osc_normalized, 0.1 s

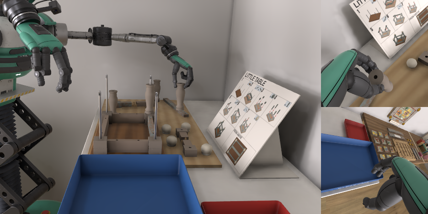R 539 -439 306, -1 0 -100, 94 -34 -1, 60, tips 15 9 124, 23 84 126, 6 84 125, -10 40 66, -22 39 60. L 713 289 176, 0 -26 -97, -100 1 0, 26, tips 16 -23 126, 21 -65 125, 4 -63 126, -10 -40 66, -22 -39 60. Base. Camera 951 -1060 459, -23 93 -27, 97 25 4

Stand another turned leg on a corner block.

[0.000, 0.000, 0.000, 0.000, 0.000, 0.000, -0.26, 0.000, 0.000, 0.000, 0.000, 0.000, 0.000, 0.000, 0.000, 0.000, 0.000, 0.000, 0.000, 0.000, 0.000, 0.000, -0.029, -0.082, 0.116, 0.001, 0.005, -0.007, 0.76, 0.000, 0.000, 0.000, 0.000, 0.000, 0.000, 0.000, 0.000, 0.000, 0.000, 0.000, 0.000, 0.000, 0.000, 0.000, 0.000, 0.000, 0.000]
